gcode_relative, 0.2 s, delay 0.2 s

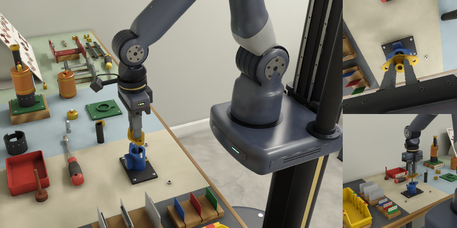R 430 0 988, -1 0 -100, 0 -100 0, 19. Base. Camera 667 758 1519, -35 -78 -52, -91 40 0

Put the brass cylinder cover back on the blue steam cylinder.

G91 G1 X-0.6 Y-0.4 Z-11.8 A0.0 B0.0 C0.0 S0.0
